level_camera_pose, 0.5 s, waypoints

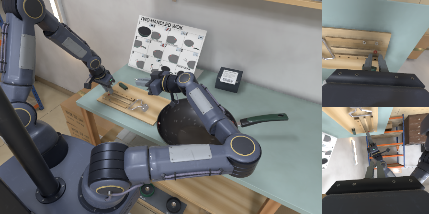R -84 543 754, -82 30 49, -51 0 -86, 8. L -262 706 906, 16 95 26, -85 0 52, 18. Base. Camera 746, 0 67 74, 100 0 0
R479636439418530549449500414008 L435677476516595526415500552018 B500500500

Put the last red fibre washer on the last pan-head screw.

R479636439418530549449500414006 L435679476
